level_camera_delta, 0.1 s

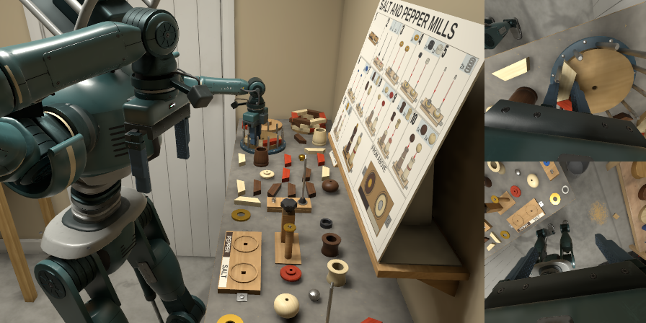R -126 295 560, 0 100 0, -36 0 -93, 110. L 49 615 1388, 0 100 0, 55 0 84, 23. Base. Camera 662, 0 45 89, 100 0 0

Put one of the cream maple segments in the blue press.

R500500500 L500500500500500500477 B500500500
